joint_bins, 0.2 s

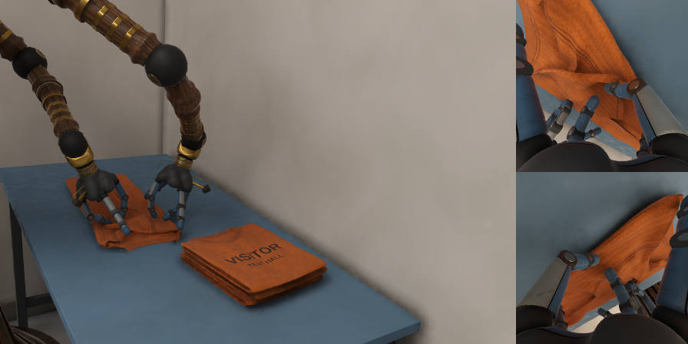R joints 77 61 -127 81 81 -69 -133, 413 -447 828, -34 21 -92, -77 49 40, 22, tips 0 -20 179, 146 0 158, 0 21 178, -146 0 158. L joints -29 47 -108 75 23 -68 98, 292 -351 834, 36 -22 -91, -77 48 -42, 22, tips 0 20 179, 146 0 157, 0 -21 179, -146 0 158. Torso joints 614. Base. Camera -888 -1378 1489, 87 39 -30, 43 -90 7

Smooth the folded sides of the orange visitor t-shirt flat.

128 128 128 128 128 128 128 41 128 128 128 128 128 128 128 128 128 128 128 128 129 126 127 132 125 125 130 29 128 128 128 128 128 128 128 128 128 128 128 128 128 128 128 128
